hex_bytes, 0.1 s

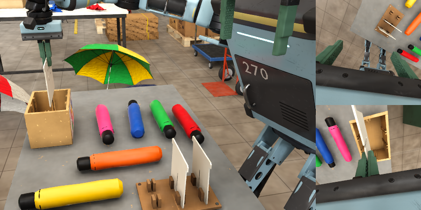R -336 287 925, 0 100 0, -97 1 -22, 2. L 154 118 516, 0 100 0, -50 0 87, 110. Base. Camera 548, 0 42 91, 100 -1 0

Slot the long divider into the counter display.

7BA830815800800800FFF800800800800800800000800800800
